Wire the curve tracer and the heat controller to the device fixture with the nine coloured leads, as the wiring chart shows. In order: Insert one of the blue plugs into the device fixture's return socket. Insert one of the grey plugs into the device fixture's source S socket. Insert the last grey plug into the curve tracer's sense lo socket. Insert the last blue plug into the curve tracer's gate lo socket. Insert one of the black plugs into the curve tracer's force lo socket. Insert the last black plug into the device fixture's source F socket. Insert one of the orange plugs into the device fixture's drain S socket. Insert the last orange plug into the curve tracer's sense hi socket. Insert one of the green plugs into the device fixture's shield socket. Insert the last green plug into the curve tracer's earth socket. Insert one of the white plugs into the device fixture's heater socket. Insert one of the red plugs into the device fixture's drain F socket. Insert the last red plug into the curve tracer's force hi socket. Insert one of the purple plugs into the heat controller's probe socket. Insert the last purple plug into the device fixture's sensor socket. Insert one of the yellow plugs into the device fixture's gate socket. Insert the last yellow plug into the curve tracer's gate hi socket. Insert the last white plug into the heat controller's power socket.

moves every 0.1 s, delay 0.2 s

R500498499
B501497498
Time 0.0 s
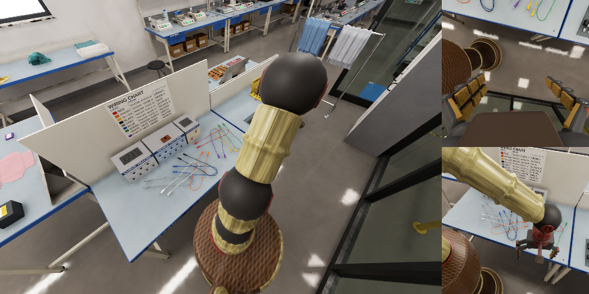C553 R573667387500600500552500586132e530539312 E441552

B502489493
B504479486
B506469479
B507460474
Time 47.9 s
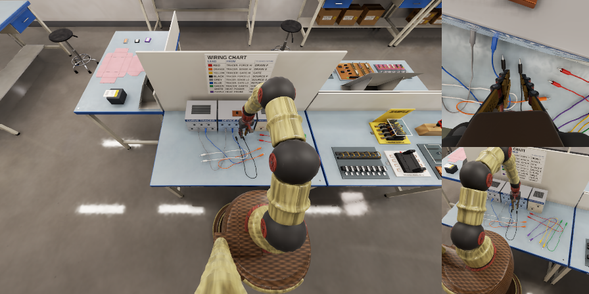C564 R543749399499600500595501531026e545593339 E500563

R502500499500500500500
hold
hold
R501507498500499500495
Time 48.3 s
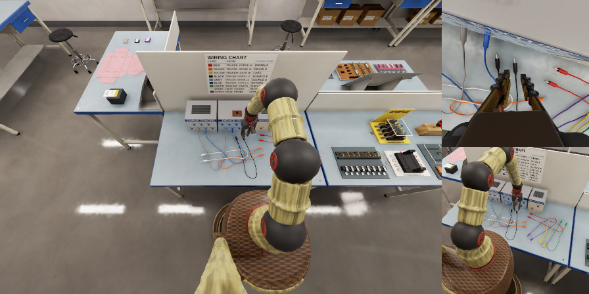C564 R545751399500600500595500531026e546594340 E500563

R501518497
R501527496500499500500
R501528498
R501523498
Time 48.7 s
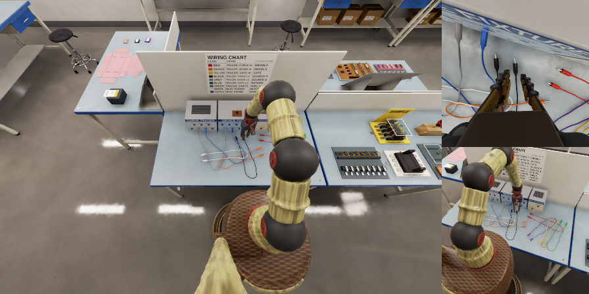C564 R545758398500600499595500532023e546600342 E500563

R501515499
R501506498
hold
R501501498500500500479
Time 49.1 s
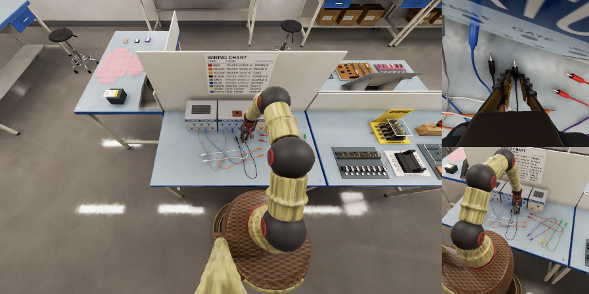C564 R545765398500600500595500532021e546606344 E500563

hold
hold
hold
hold
hold
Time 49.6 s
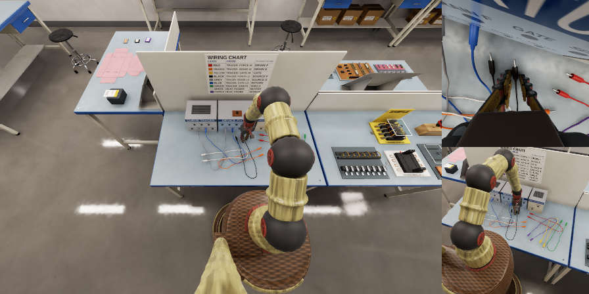C564 R545765398500600500595500532020e546606344 E500563

R500500498
hold
hold
hold
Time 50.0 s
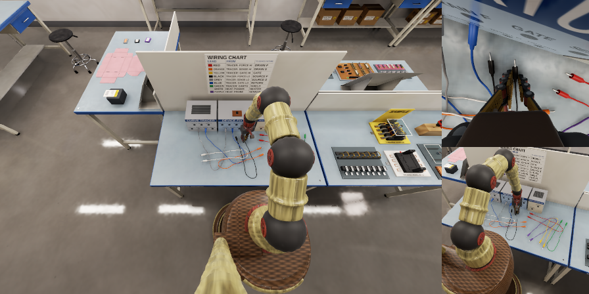C564 R545765398500600500595500532011e546606344 E500563

hold
hold
R500489498
R499476498
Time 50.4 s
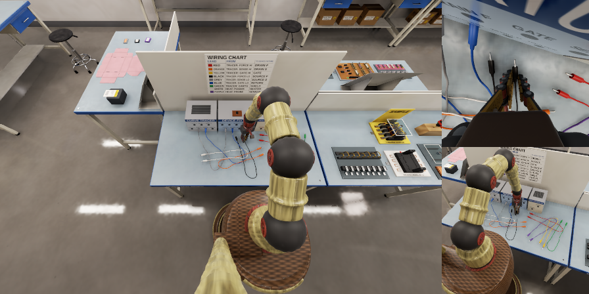C564 R545765398500600500595500532011e546606344 E500563

R495462499
R487458498500501500500
R471469497500503500500
R455485496499504500500
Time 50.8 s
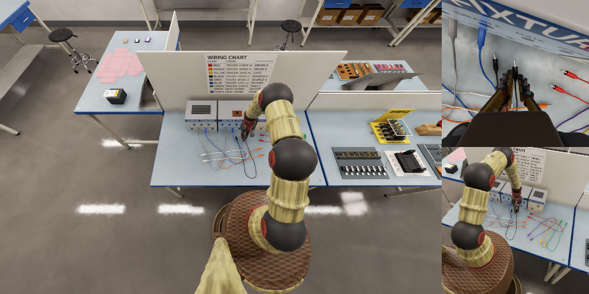C564 R543755397500600501595500532011e544595339 E500563

R448496496499504500500
R447497497500505500500
R448498495500505501500
R449497494500505501500
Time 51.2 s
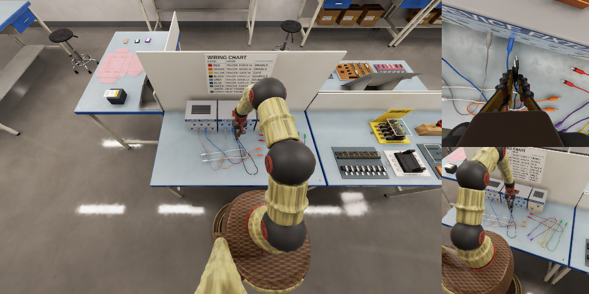C564 R525749397501600500596499527011e531592338 E500563

R449497494501505501500
R449498495501504501500
R449499495500504501500
R449498495500505502500
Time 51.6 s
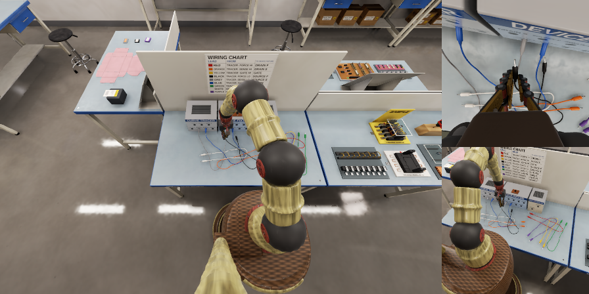C564 R502749395501600501598499519011e518594335 E500563

R448498495500505502500
R449498495500505501500
R449498495500505501500
R449498495501505501500
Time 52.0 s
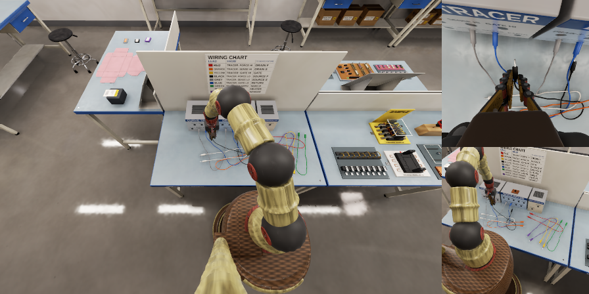C564 R480749393500600501599500512011e505597333 E500563

R449498496501504501500
R450500496500504501500
R454505501500503501500
R462511507500502501500
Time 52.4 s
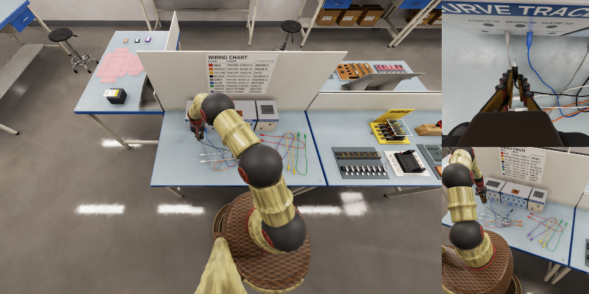C564 R458749392501600501600499505011e494603330 E500563

R479517518
R495518526501501501500
R503512524
R503503517
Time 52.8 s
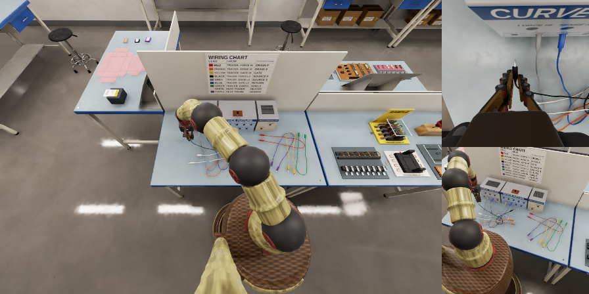C564 R445755397501600500600499503011e489617333 E500563

R501498507
hold
hold
hold
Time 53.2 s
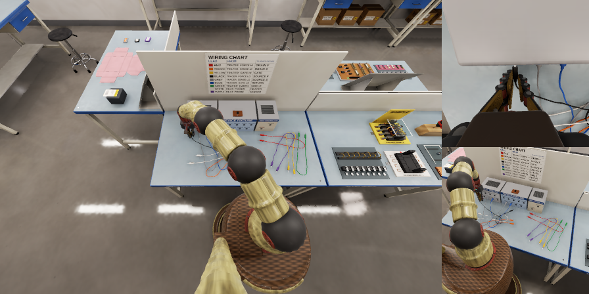C564 R444758403500600501600500502011e489620334 E500563

hold
hold
hold
hold
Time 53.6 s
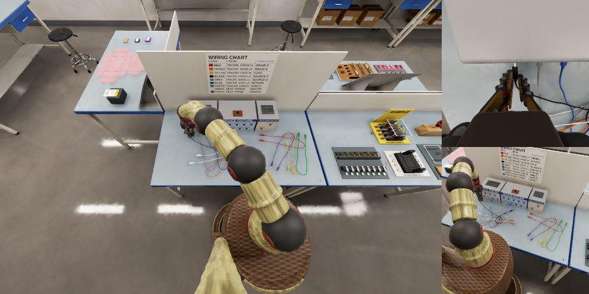C564 R444758403500600501600500502011e489621334 E500563

hold
hold
hold
hold
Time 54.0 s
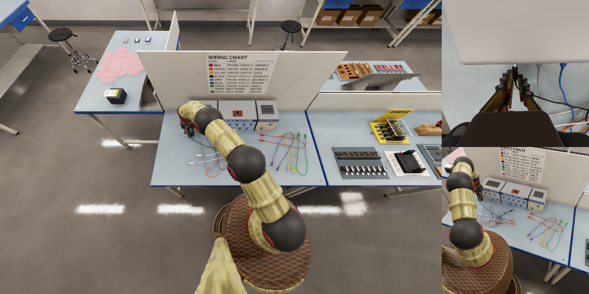C564 R444758403500600501600500502011e489621334 E500563

hold
hold
hold
R502498503
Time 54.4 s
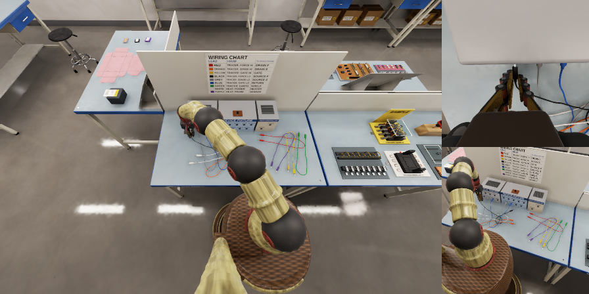C564 R444758403500600501600500502011e489621334 E500563

R502497507
R502497508
R501498507
R501499505
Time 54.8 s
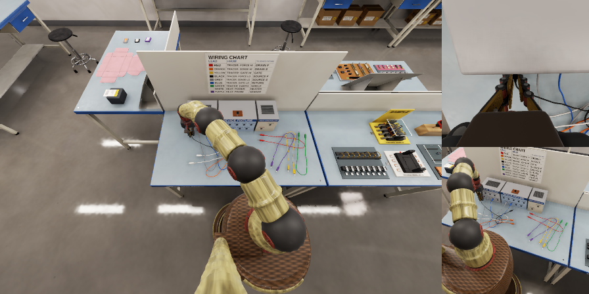C564 R445757406500600501600500502011e490622335 E500563

R501497505
hold
R501497501500500501500
hold
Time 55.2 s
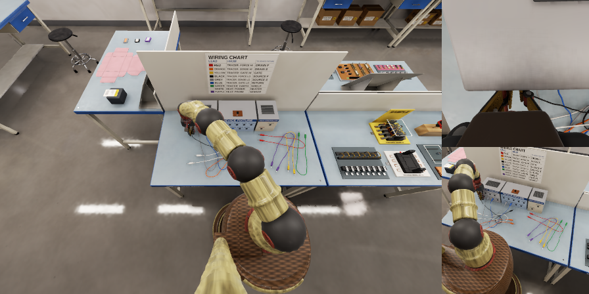C564 R445758408500600501600500502011e490624336 E500563

hold
hold
R501496506
R501495512
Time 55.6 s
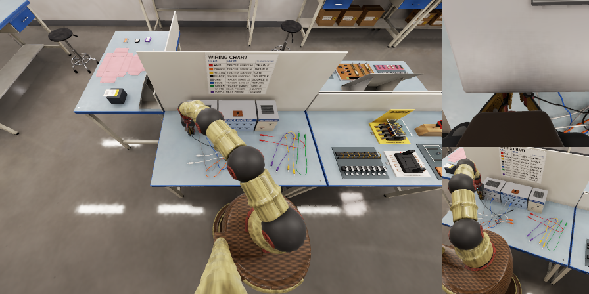C564 R445758408500600500600500502011e491625336 E500563

R501493515
R501492514
R501495508
R501499499
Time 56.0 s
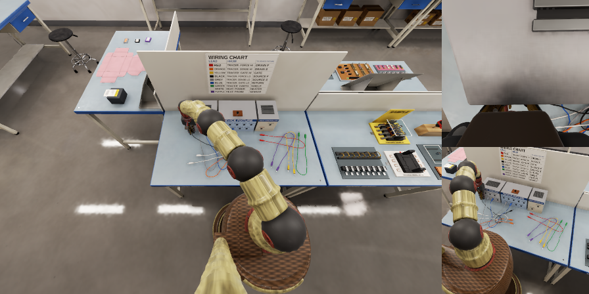C564 R445757412500600498600500502011e491629339 E500563

R501499498
hold
hold
R501498499500500499515
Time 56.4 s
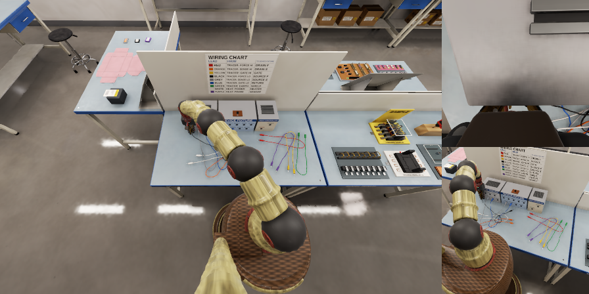C564 R445758411499600501600501502011e491627338 E500563

hold
hold
hold
hold
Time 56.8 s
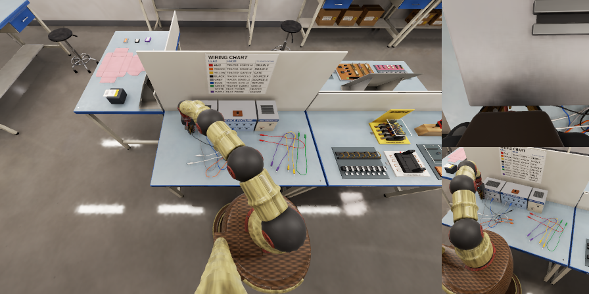C564 R445758411500600500600500502014e491627337 E500563

hold
hold
hold
R501492495
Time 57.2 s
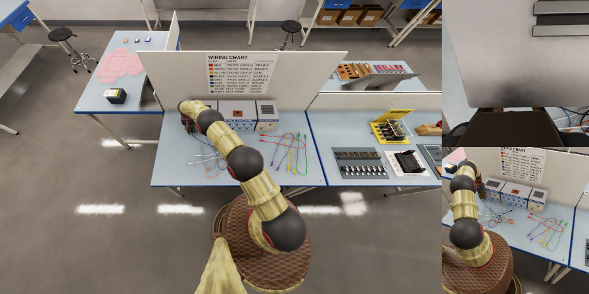C564 R445758411500600500600500502026e491627337 E500563

R501483490
R507475483
R518474474
R532480474500499500500
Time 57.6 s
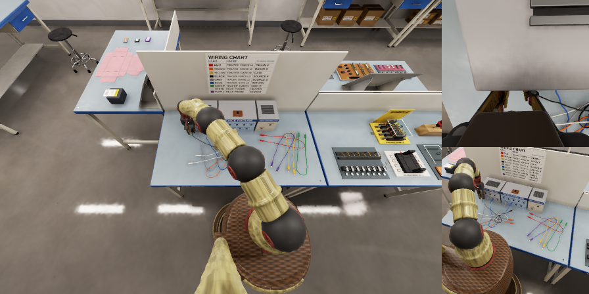C564 R446752407500600501600500502026e491618335 E500563

R545488484500497500500
R553495493499496500500
R556498497499496500500
R555499498499495499500
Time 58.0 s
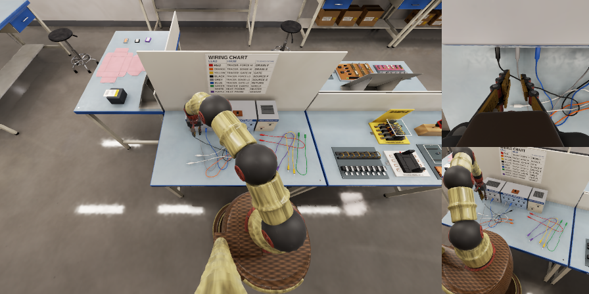C564 R463747401499600501600500506026e499603334 E500563

R555498497499495499500
R555497496500495499500
R555497496500495499500
R555497497500495499500
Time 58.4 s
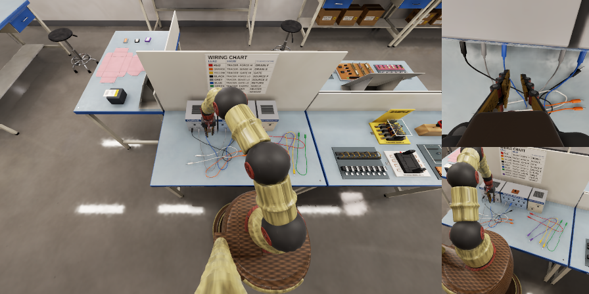C564 R486747399499600501599500513026e512597335 E500563

R555498498499495500500
R555499498499495500500
R555500497500496499500
R552500497500496499500
